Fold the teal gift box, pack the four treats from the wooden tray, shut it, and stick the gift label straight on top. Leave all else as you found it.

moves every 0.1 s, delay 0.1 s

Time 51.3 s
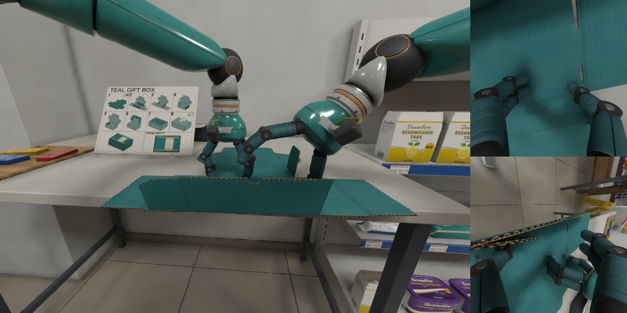C518 R513530320433574501426433501099t500442646i512558647m488558647e608465274 L494541346501600500406501535059t500539645i512462646m488462646e435461304 E505518

R519499520
R527496518 Lm500498501
R531493512t500499500e511496490
R532491505
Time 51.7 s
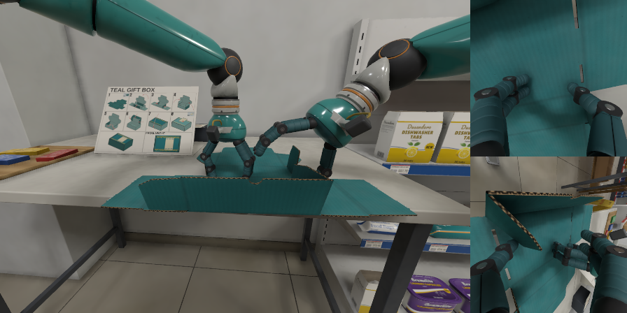C518 R523528327433574501426433502099t500442646i512558647m488558647e611466271 L494541346501600500406501535059t500539645i512462646m488462647e435461304 E505518

R531488498
R528488494t500499499 Lt500502501
R517492495
R506498499
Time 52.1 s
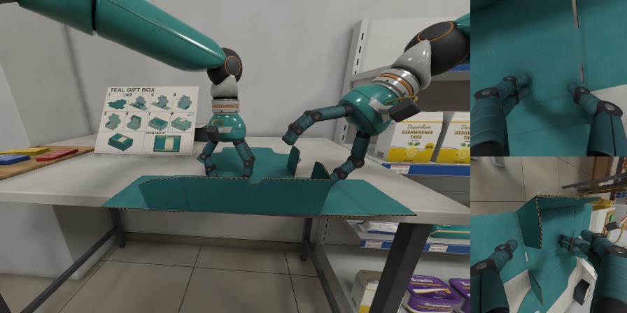C518 R535523325433574501426433501100t500441646i512558647m488558647e617464265 L494541346501600500406501535059t500539646i512462647m488463647e435461304 E505518

Lt500502500
Lm500497500
hold
hold
R503483511500498491500t500509500i500492500m500492500 L499488499499498502500t500511500i500481501m500488500e501489499
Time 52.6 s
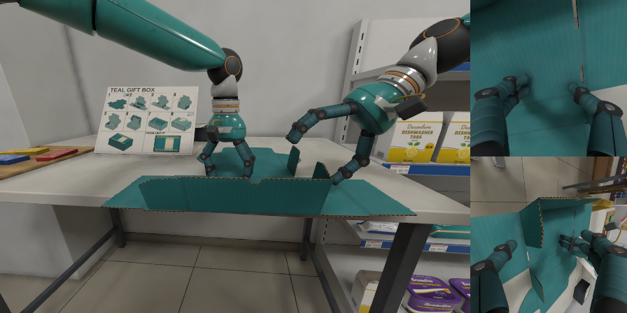C518 R535523325433574501426433502100t500440645i512558647m488558647e617464265 L494541346501600500406501535060t500539645i512462647m488462647e435461304 E505518

R505466520500495481500t500513500i500489500m500489500 L498461499499496502500t500522499i500470498m500478499e497474497
R503458522501494477500i500489500m500489500 L497440500501494499500t500519500i500479498m500480500e491465495
R498465521501494477500t500507500i500489500m500489500 L493443493500492497500t500511500i500494499m500489500e483468493
R486483522501493477500t500504500i500489500m500489500 L484459479499487491500t500503500i500504500m500497500
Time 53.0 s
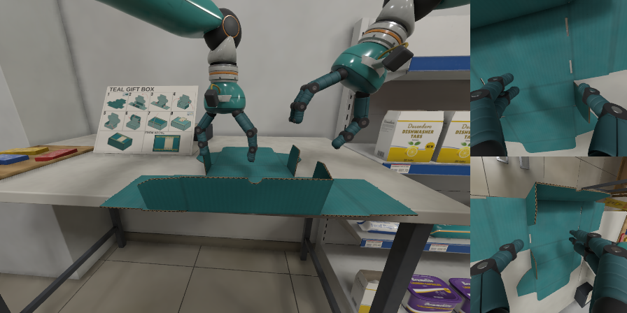C518 R537507334459591498409459494076t500453645i512546647m488546647e605450274 L492519344503600500404503526104t500559645i512436646m488441647e430449302 E505518

R473502522502491477500t500504500i500495500m500495500e443484533 L476476465498482484500m500501500
R466512520503490478500t500506500i500495500m500495500 L470486458498480480500
R466517518503491480500t500499501 L469489456498480480500
R474531513503494485500t500512499i500486498m500486498 L473494455499482481500e435497460
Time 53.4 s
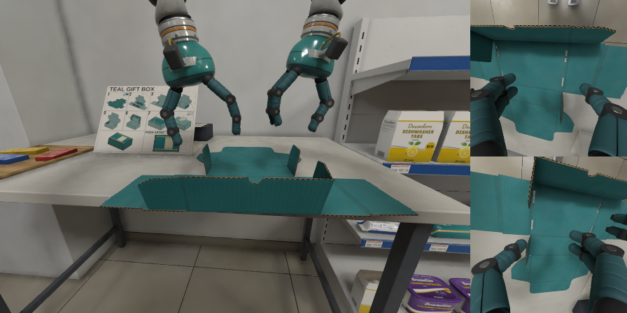C518 R525510343490599498402490481065t500457646i512539647m488539647e580446287 L481511327528596503404528498100t500559645i512441646m488442647e399444291 E505518

R483547509502496490500t500503500i500498500m500498500 L477500457500484483500
R493558504501498495500t500516497i500490498m500490498 L481504461500488486500
R498557501t500498500i500506501m500506501e492528506 L485507468500491489500
R500536500e497515502 L492505481500495493500
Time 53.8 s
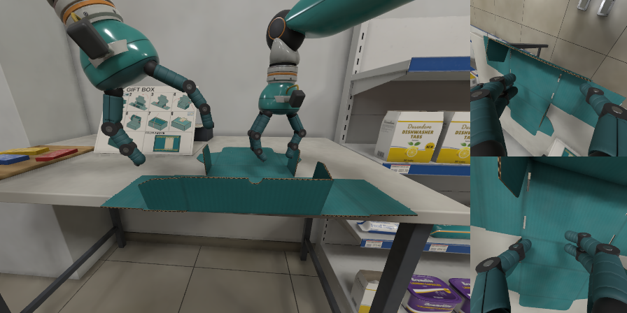C518 R521532345500600499403500477046t500467644i512531646m488531646e570457291 L473511311547588511415548481100t500559645i512441646m488442647e379444273 E505518

Rm500507501
R500502500i500503500
hold
L500501500
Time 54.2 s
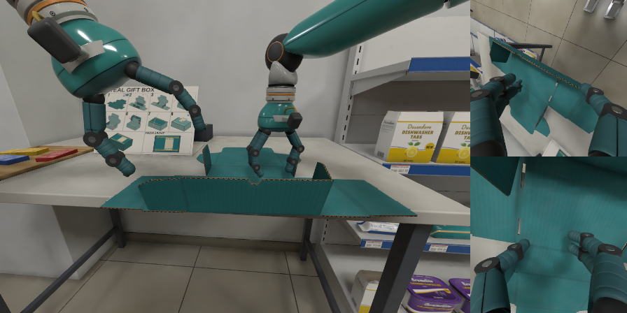C518 R520536345500600500403500477060t500461645i512538647m488538647e570458291 L472512309549586512416550479100t500559645i512441646m488442647e377445271 E505518

hold
hold
R500500499
hold
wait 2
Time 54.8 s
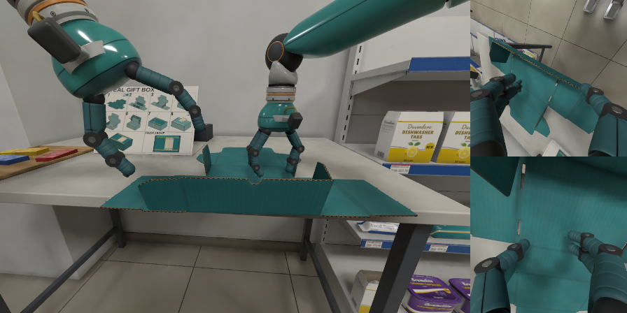C518 R520535345500600500403500477060t500461645i512538647m488538647e570458291 L472512309549587511416550479100t500559645i512441646m488442647e377445272 E505518

R500504500 L500507498500505496500
R501508500 L501514496501511492500
R501509500500501500500 L500517496501513491500
R501508500 L500517495501513490500
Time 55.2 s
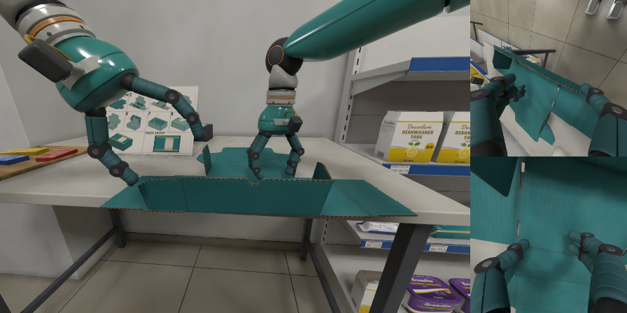C518 R521538345500600500403500477060t500461645i512538647m488538647e570460291 L473517308558581505419558491100t500559645i512441646m488442647e375449271 E505518

R501509499500501500500 L500516496501512491500
R501510499 L500516497501511492500
R501509500500501500500 L501515499501507495500
R500508500 L500514501
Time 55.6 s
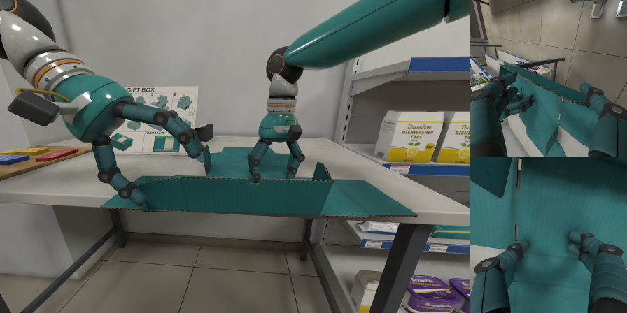C518 R521541345500600500402500479060t500461645i512538647m488538647e570461292 L473523306567574497426567503100t500559645i512441646m488442647e374455271 E505518

R500510500 L500514502
R500513500 L500513502
R501514500 L500509502
Rt500501501
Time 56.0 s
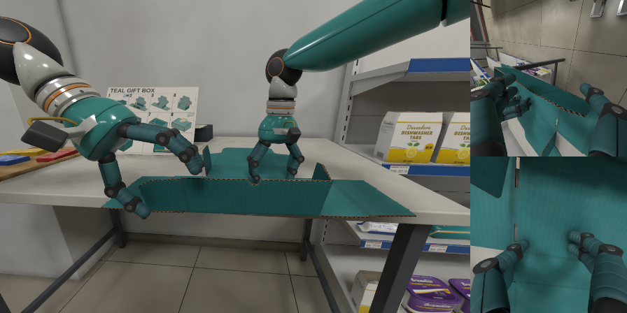C518 R521542345500600501402500479060t500460645i512537646m488537646e570462292 L473528307567574497426567504100t500559645i512441646m488442647e374458272 E505518

hold
Ri500501501
Rm500501501
Rt500502502i500502501m500502501
L500499503
L500499504
hold
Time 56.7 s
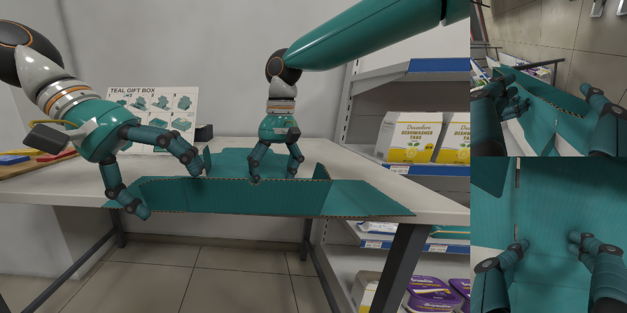C518 R521541345501600501402501479060t500461646i512538646m488538647e570462292 L473528307567574497426567504100t500559645i512441646m488442647e374458273 E505518

hold
L498502515
L496504528e508503510
Rt500501500 L498504532
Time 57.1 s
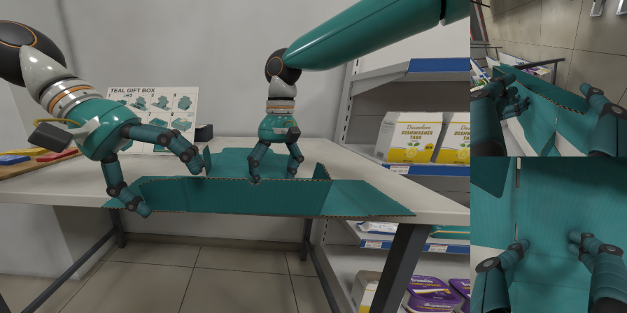C518 R521541345501600501402501479060t500461646i512538646m488538647e570462292 L472529311567574497426567504100t500559645i512441646m488442647e376459275 E505518

L503502532
L511501529
Ri500502501 L517500527
L523500522
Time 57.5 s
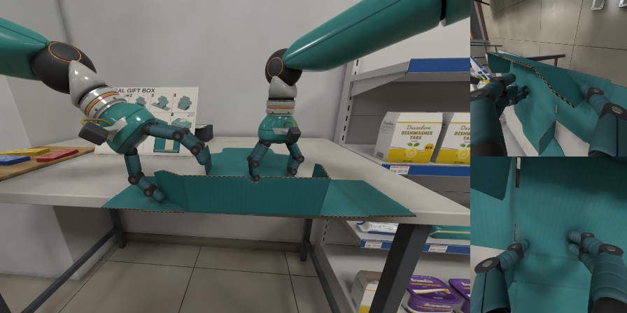C518 R521541345500600501402500479060t500461645i512538646m488538646e570462292 L475529324567574496426567503101t500560645i512441646m488442647e382462282 E505518

L527501516t500499500
L529501509e520500517
L530501503e519497515
L529501495
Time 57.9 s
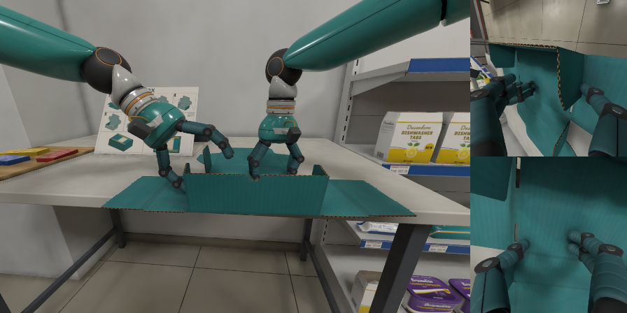C518 R521541345500600500402500479060t500461645i512538646m488538646e570462292 L487529329567574496426567504101t500560645i512441646m488442647e391463289 E505518

L527500490
L521500487t500499501
L515501486t500498501
L511501487
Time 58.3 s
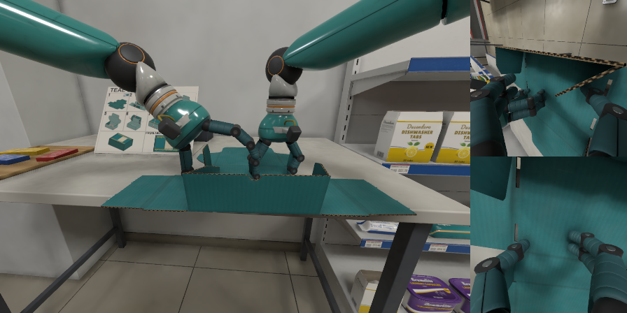C518 R521541345500600500402500479060t500461645i512538646m488538647e570462292 L497529324567574497426567504101t500560645i512441646m488442647e395461292 E505518

L508501489
Ri500502502 L504501494
L500501500
L496501510
